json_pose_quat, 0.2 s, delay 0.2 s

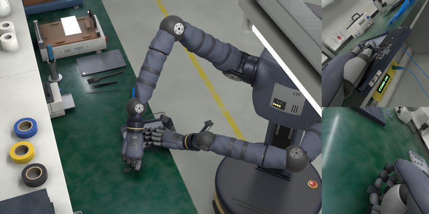R 571 -404 817, 7 1 -100, 93 36 7, 6, tips 18 32 107, 18 61 108, 7 45 63, -10 42 56, -22 42 51. L 408 -379 760, 3 -40 -92, -4 91 -40, 30, tips 55 -104 74, 27 -144 97, 4 -153 102, -18 -145 97, -40 -123 85. Camera 1495 156 2207, -63 -32 -71, -44 90 -1
{"right": {"position": [0.571, -0.404, 0.817], "rotation": [0.026, 0.563, 0.825, 0.024], "gripper": 0.006, "thumb": [0.018, 0.032, 0.107], "index": [0.018, 0.061, 0.108], "middle": [0.007, 0.045, 0.063], "ring": [-0.010, 0.042, 0.056], "little": [-0.022, 0.042, 0.051]}, "left": {"position": [0.408, -0.379, 0.760], "rotation": [0.009, -0.021, 0.978, -0.206], "gripper": 0.030, "thumb": [0.055, -0.104, 0.074], "index": [0.027, -0.144, 0.097], "middle": [0.004, -0.153, 0.102], "ring": [-0.018, -0.145, 0.097], "little": [-0.040, -0.123, 0.085]}}

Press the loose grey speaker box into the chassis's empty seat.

{"right": {"position": [0.568, -0.408, 0.834], "rotation": [0.108, 0.636, 0.759, 0.085], "gripper": 0.000, "thumb": [0.018, 0.035, 0.105], "index": [0.019, 0.055, 0.106], "middle": [0.007, 0.045, 0.062], "ring": [-0.011, 0.042, 0.057], "little": [-0.021, 0.041, 0.052]}, "left": {"position": [0.409, -0.377, 0.746], "rotation": [0.005, -0.023, 0.985, -0.172], "gripper": 0.015, "index": [0.027, -0.140, 0.101], "middle": [0.004, -0.132, 0.120], "ring": [-0.018, -0.143, 0.099], "little": [-0.040, -0.122, 0.085]}}
